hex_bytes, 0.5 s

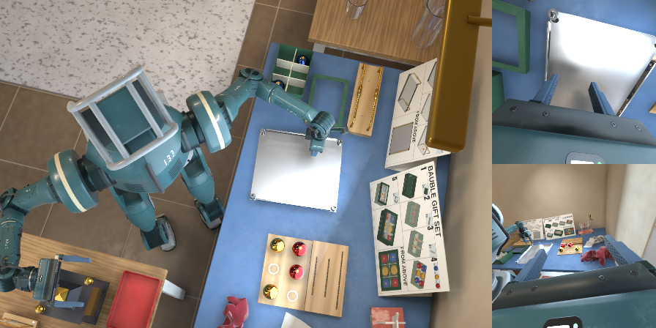R -463 1395 122, 100 7 -5, -4 -6 -100, 110. L 248 1684 639, 1 100 0, -18 1 -98, 60. Base. Camera 1802, 0 95 32, 100 0 0

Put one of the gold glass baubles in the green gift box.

800800800800800800000875E0C8087EC7F9BC9756800800800
